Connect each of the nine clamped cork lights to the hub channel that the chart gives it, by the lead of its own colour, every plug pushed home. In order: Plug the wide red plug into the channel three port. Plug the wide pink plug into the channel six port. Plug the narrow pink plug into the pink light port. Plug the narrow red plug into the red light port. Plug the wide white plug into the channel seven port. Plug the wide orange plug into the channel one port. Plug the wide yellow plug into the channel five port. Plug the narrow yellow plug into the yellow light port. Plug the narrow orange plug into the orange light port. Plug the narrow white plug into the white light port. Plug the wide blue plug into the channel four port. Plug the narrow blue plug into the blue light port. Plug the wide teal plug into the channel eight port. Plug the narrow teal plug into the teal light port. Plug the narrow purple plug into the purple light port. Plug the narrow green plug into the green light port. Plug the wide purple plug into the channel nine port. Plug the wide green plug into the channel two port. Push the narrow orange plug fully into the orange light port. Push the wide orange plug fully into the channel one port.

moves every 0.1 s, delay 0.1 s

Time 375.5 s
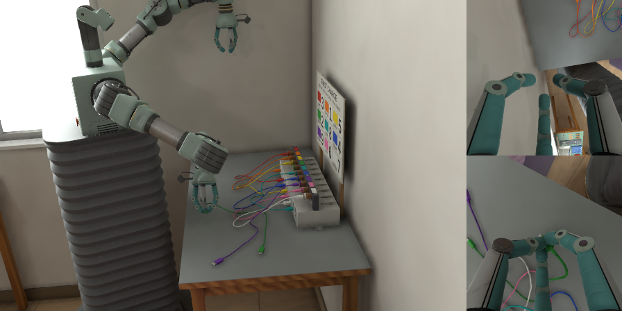C523 R461710629498590457504543590003t500495640i511502644m488502643e472640587 L490592763500600500537500407030t500523647i520489647m480489647e421548758

R500493510501500500500m518497490
R501487520503499500500
R502482531506497499500i482497490
R504476541509491500500m519497490
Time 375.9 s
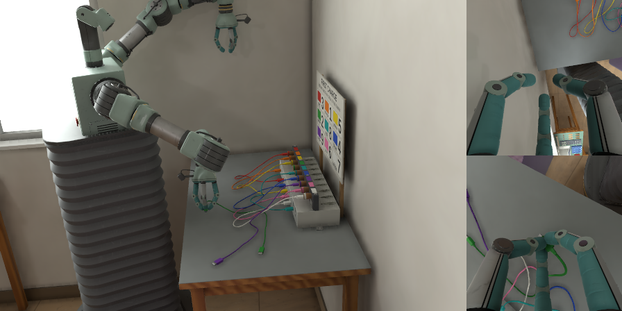C523 R462708633499591459504541591003t500495640i511502644m488502643e474639590 L490592763500600500537500407030t500523647i520489647m480489647e421548758

R507472549512482500500t500501500i481497489
R511469552512473500500
R515469553510467500500e510495531
R521470551505463500500e510495535
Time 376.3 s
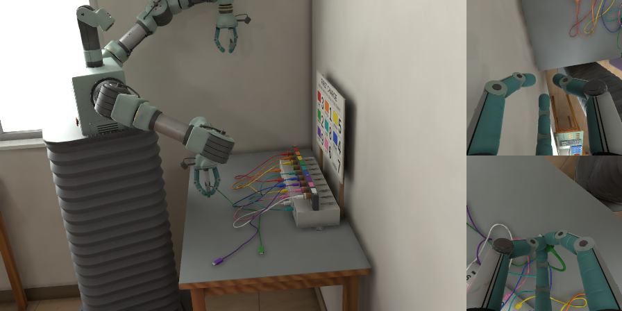C523 R466699649507596471481530594003t500495640i511503644m488502644e478636599 L490592763500600500537500407030t500523647i520489647m480489647e421548758

R526472548501460499500m520497489e509495538
R531474544497459497500e508495537
R535476540496459496500i481497489m520498489e507492533
R538479535494460494500e506491527
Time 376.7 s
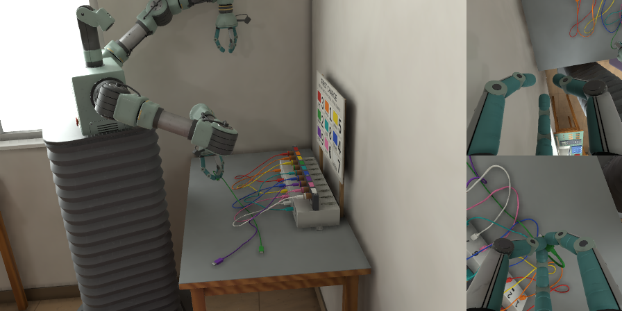C523 R475692664519595476444531577003t500495640i511503644m488503644e481634610 L490592763500600500537500407030t500523647i520489647m480489647e421548758

R541482530493461492500t500500501e506488521
R541486525493462491500i480497489
R540489520494465490500
R537492516495469490500
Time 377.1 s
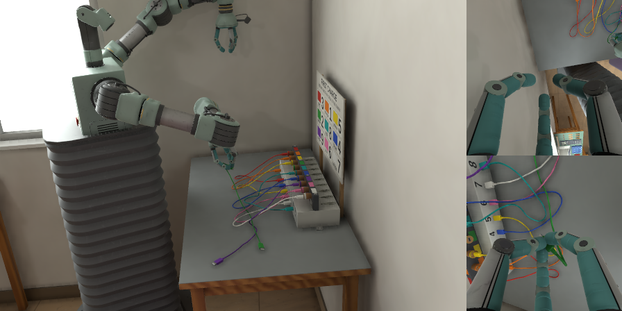C523 R489687673536591481421540546003t500495641i511503644m488503644e482632616 L490592763500600500537500407030t500523647i520489647m480489647e421548758

R534495511496474490500i480497488m521497488
R531496507496477491500
R528498504497480491500
R526499503497482492500
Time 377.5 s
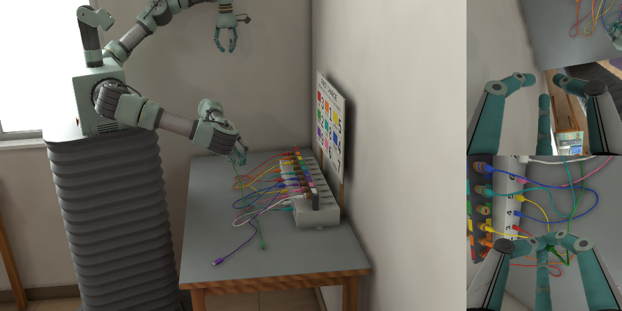C523 R500686676548587489416550522003t500495641i511503644m488503644e480638614 L490592763500600500537500407030t500523647i520489647m480489647e421548758

R525500503498484492500t500499500i479497488
R527501503498485492500
R530503502499485491500e491515487
R537505502499486490500e491514487
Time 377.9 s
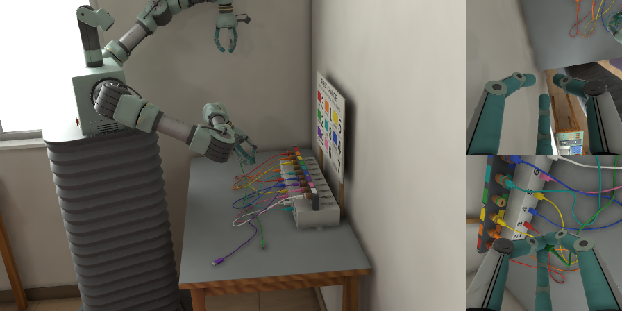C523 R509686677557582495418557506003t500494641i511503644m488503644e478642610 L490592763500600500537500407030t500523647i520489647m480489647e421548758

R544509501500489488500
R549512501500492489500
R551515501500496491500
R548515502t500499501
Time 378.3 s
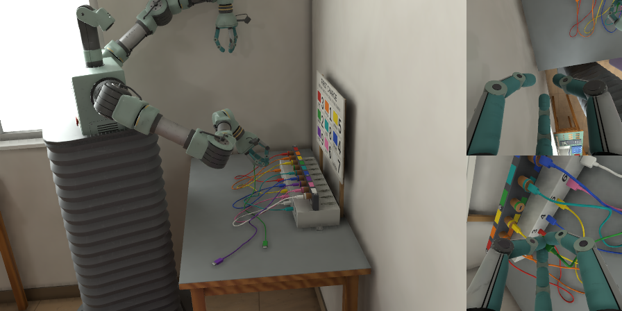C523 R524690678565576501424565498003t500494641i511503644m488503644e476645608 L490592763500600500537500407030t500523647i520489647m480489647e421548758

R542514502500499497500
R532512502
R523509501
R514505501m522497487
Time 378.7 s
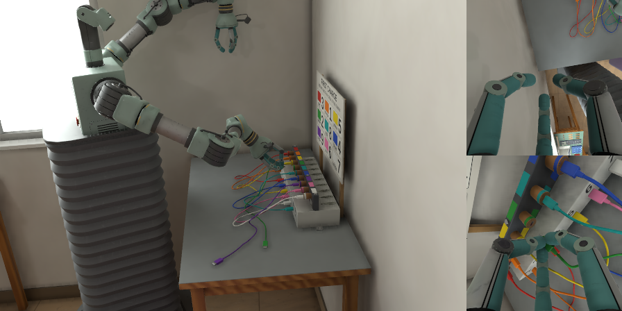C523 R536695678567574501426567497004t500494641i511503644m488503644e477644610 L490592763500600500537500407030t500523647i520489647m480489647e420548758

R507502500
hold
hold
R499499500
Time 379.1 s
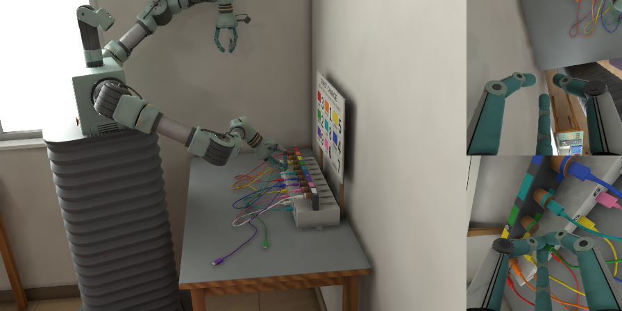C523 R538696678567574501426567497004t500494641i511503644m488503643e477644611 L490592763500600500537500407030t500523647i520489647m480489647e420548758

Ri478498487
hold
R501498500500500502500
R506498500500499505500
R509498500500499507500
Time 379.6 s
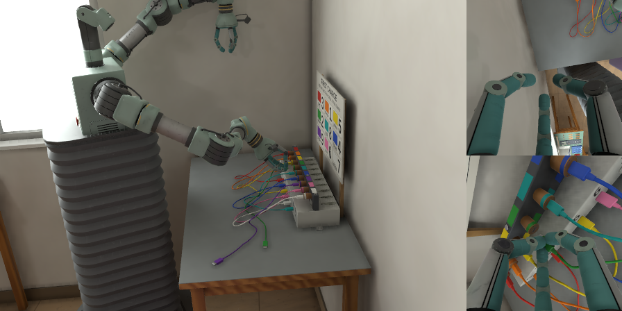C523 R539696678565576502424565497004t500494641i511503644m488503643e477643611 L490592763500600500537500407030t500523647i520489647m480489647e420548758

R509498500
R507498500
R505498500
R504498500
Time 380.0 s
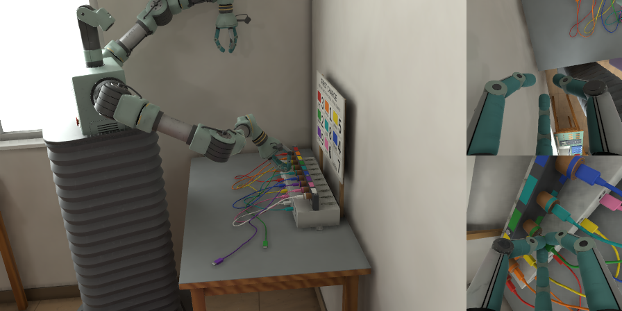C523 R542696678562578502422562497004t500494641i511503644m488503643e478642612 L490592763500600500537500407030t500523647i520489647m480489647e420548758

R504499500t500499501i479498488m521498488
R504499500
hold
Rm521497488
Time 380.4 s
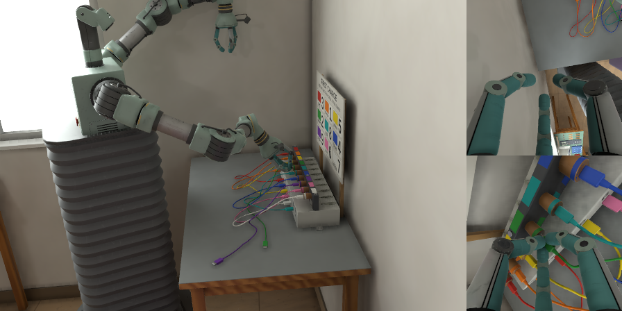C523 R543696678562578502422562497005t500493642i511504644m489504643e478641613 L490592763500600500537500407030t500523647i520489647m480489647e421548758

hold
hold
R502499499500501492500t500505497i473493482m526493483
R503499499500501483500t500506496i472492480m527492481
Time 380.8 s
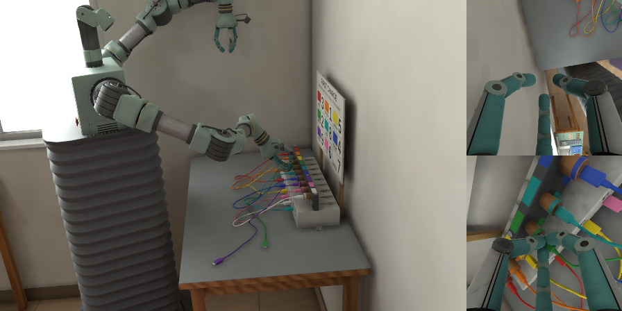C523 R543696678563578502422563497004t500493642i511505644m489504643e478642613 L490592763500600500537500407030t500523647i520489647m480489647e421548758

R503501499501501476500
R503501499501500472500t500503498i472493481
R505500499502500471500i473493482m526493482
R507499500502500472500t500501500m526493483
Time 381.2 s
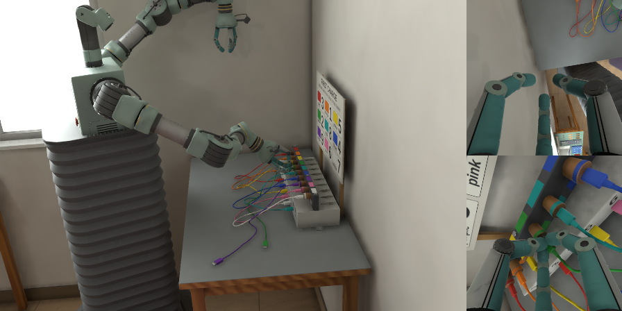C523 R544696678581559502441581497002t500497640i511504643m489504643e475648611 L490592763500600500537500407030t500523647i520489647m480489647e421548758

R508499500501500479500
R507499500i473494482m527493482
R508498500
Rt500508495i475488483m523489484
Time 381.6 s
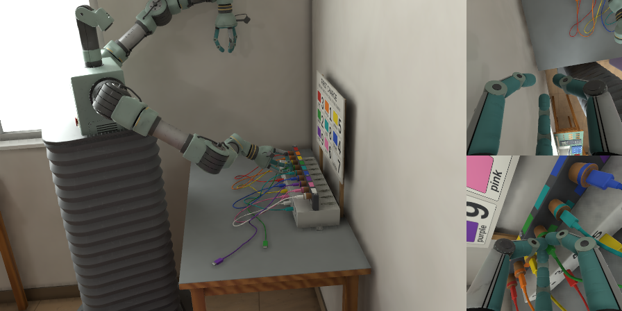C523 R544696678589545503455589498002t500497640i511504643m489504643e472652612 L489592763500600500537500407030t500523647i520489647m480489647e421548758

R503497499m523489485
R499497499
R496497499
R495497499
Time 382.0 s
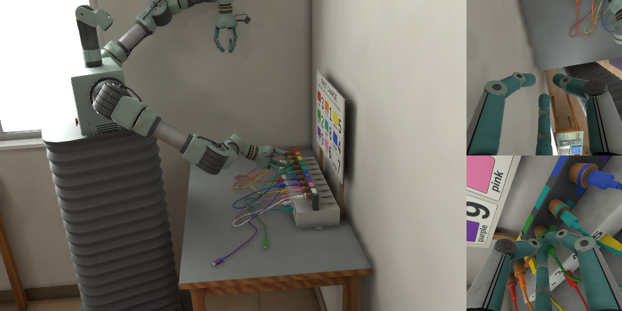C523 R544696678590544502456590498001t500498639i511503643m489502643e472652612 L490592763500600500537500407030t500523647i520489647m480489647e421549758

Rm524490484
R497497499i475489483
R498497500t500502499i482493489m517494490
Rt500490504i497502498m503502499
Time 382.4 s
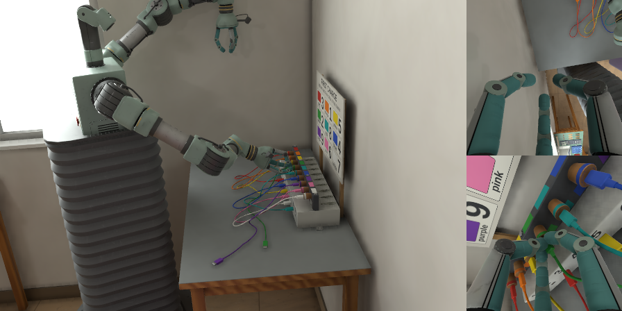C523 R544696678590544502456590498001t500497640i511502644m489502644e472653611 L490592763500600500537500407030t500523647i520489647m480489647e420548758

Rt500481506i507508502m492508502
Rt500480507i509509503m491509503
Rt500487504i509510503m491510503
Rt500496501i505505502m495505502
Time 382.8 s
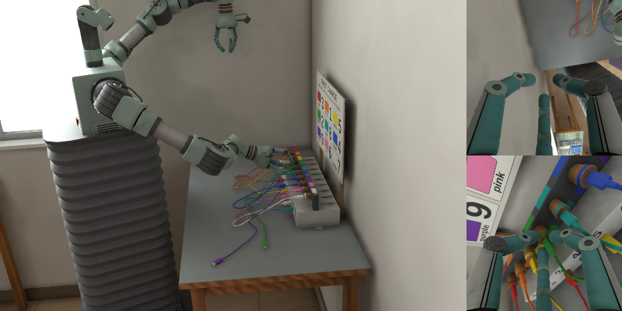C523 R544696678590543502457590498027t500478647i519510646m481510646e472653611 L490592763500600500537500407030t500523647i520489647m480489647e420548758

Ri502502500m498503501
hold
hold
R492489499500500502500
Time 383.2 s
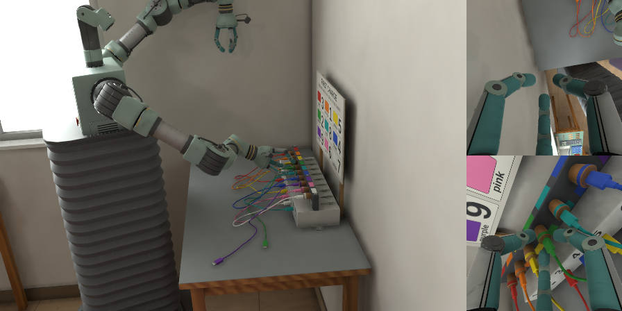C523 R544696678590543502457590498030t500477646i520512646m480512647e472653611 L490592763500600500537500407030t500523647i520489647m480489647e421548758

R487480498500501505500
R482472493500504513500
R481471486501508522500i500499500m500499500
R480474479502515530500e510485501
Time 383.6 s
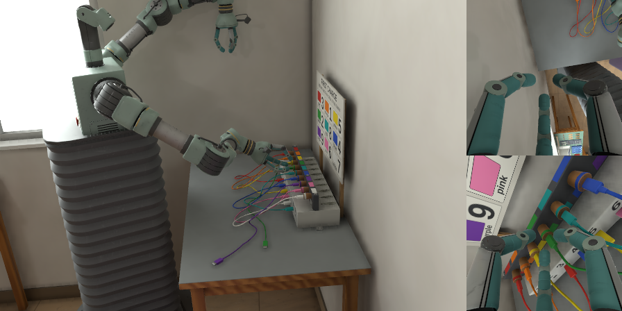C523 R539690677585553500447585500031t500477646i520512646m479512647e472651609 L490592763500600500537500407030t500523647i520489647m480489647e420548758

R480478473503520534500
R479482468505526536500i499500500
R478485462508531535500
R476488455511536533500
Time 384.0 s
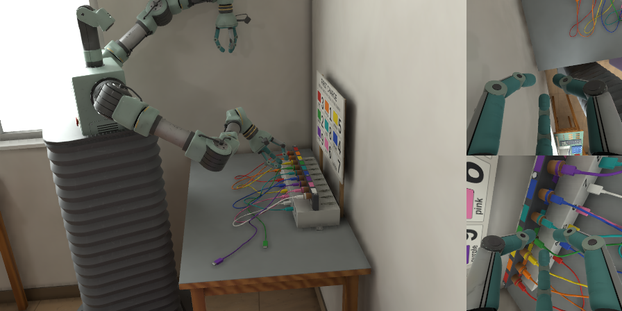C523 R533685667558580486423560521030t500477646i520511646m480511647e475647609 L490592763500600500537500407030t500523647i520489647m480489647e421548758

R475491448513540530500e508480481
R473493441514544526500
R472496435514548521500
R470499430512551514500
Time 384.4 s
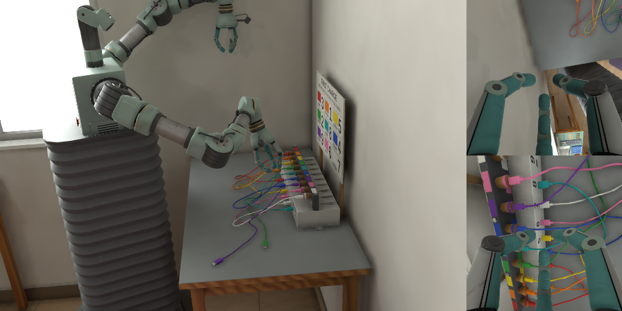C523 R522684647521596481432529567030t500477646i519511646m480511647e477640600 L490592763500600500537500407030t500523647i520489647m480489647e421548758

R468501427509554508500
R467504425503555503500
R467507425497555501500
R468510426491554500500e485480457
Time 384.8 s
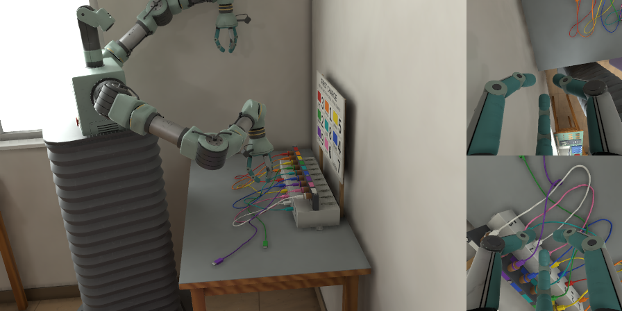C523 R514685627507597478472523593030t500477646i520511646m480511647e472633580 L490592763500600500537500407030t500523647i520489647m480489647e421548758

R469511428485553500500e488481467
R470514431480551502500
R472515434476549505500
R473518436473547510500
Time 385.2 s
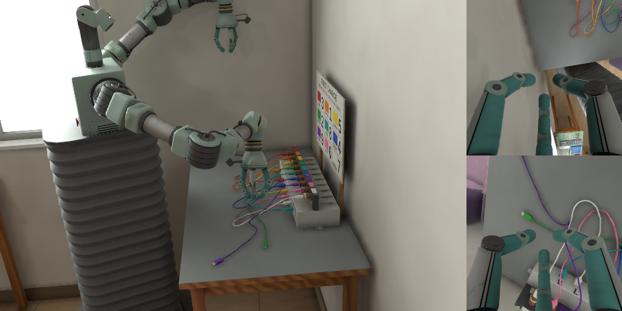C523 R504690604489592462524540588030t500477646i520511646m480511647e469627570 L490592763500600500537500407030t500523647i520489647m480489647e421548758

R474522438472544514500
R474529441472538517500
R473536445474531518500
R473541454482521514500
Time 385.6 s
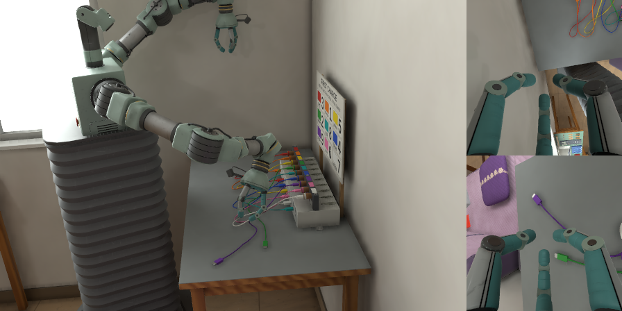C523 R495698585454573449548568555030t500477646i519511646m480511647e471627574 L490592763500600500537500407030t500523647i520489647m480489647e421548758

R473543464
R477537475496504503500
R481528483
R488516491
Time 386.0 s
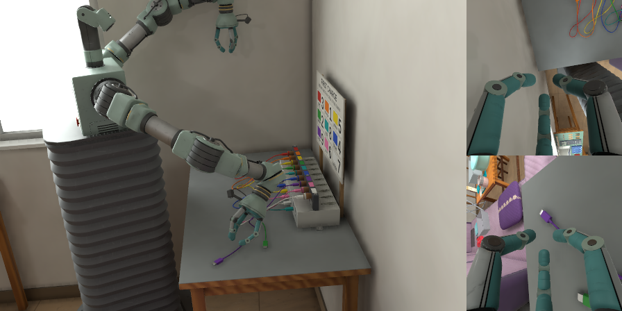C523 R487710575444564448547577544030t500477646i519511646m480511647e468635574 L490592763500600500537500407030t500523647i520489647m480489647e421548758

hold
hold
hold
hold
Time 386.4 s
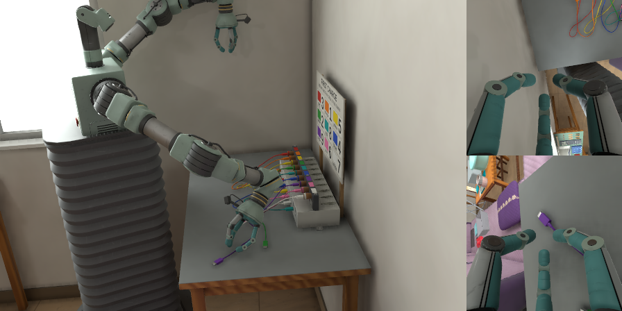C523 R486712574444564448547576544030t500477646i520511646m480511647e467636574 L490592763500600500537500407030t500523647i520489647m480489647e421548758

hold
R483504492500501500500
R469510484
R464515479499501500500
R470516481
